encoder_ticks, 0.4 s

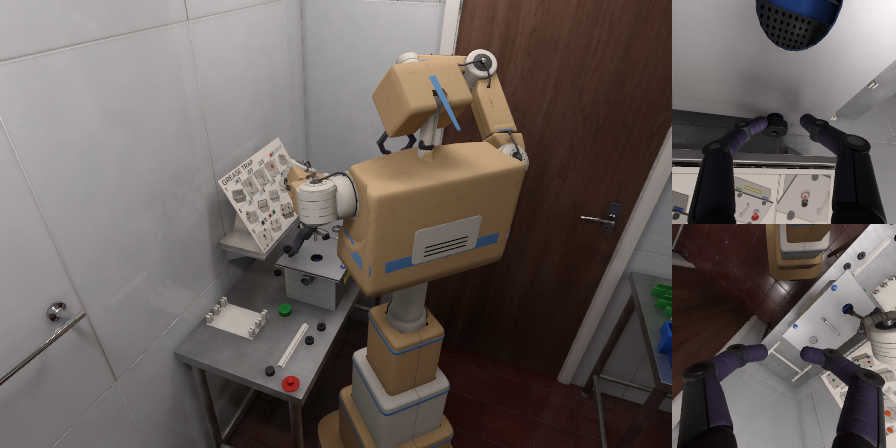R joints 136 9 -102 93 -84 44 86, 347 -120 578, 0 0 -100, 9 100 0, 33, tips 0 -25 130, 0 24 130. L joints 78 -3 -121 61 -79 -19 134, 448 230 210, 23 46 -86, -89 45 0, 36, tips 0 26 146, 0 -27 146. Torso joints 723. Base. Camera -800 577 1173, 77 -32 -55, -39 -92 0
3590,2154,882,3109,1096,2551,3031,33,0,-25,130,0,24,130,2937,2012,668,2737,1153,1828,3574,36,0,26,146,0,-27,146,723,0,0,2048

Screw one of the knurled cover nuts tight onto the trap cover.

3589,2155,884,3112,1097,2550,3034,32,0,-25,130,0,24,130,2879,1889,631,2355,1154,1961,3479,36,0,26,146,0,-26,147,724,0,0,2048
